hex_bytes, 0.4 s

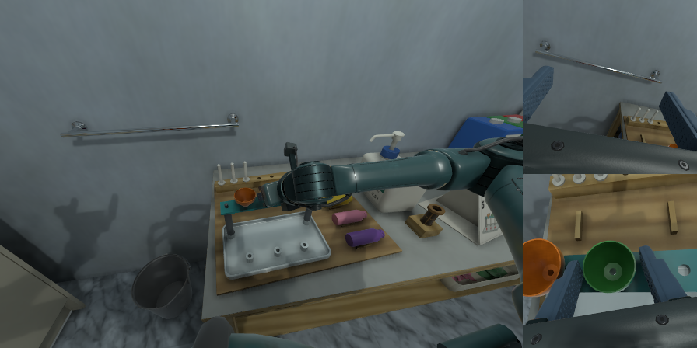R 30 341 377, -27 70 66, 93 0 37, 59. L -368 -12 134, -10 17 98, 99 -7 11, 110. Base. Head -12 36. Camera 513, 0 59 81, 100 0 0

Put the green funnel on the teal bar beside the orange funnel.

9A5A6388B78D8028767D5800800800800800800000800804803800800
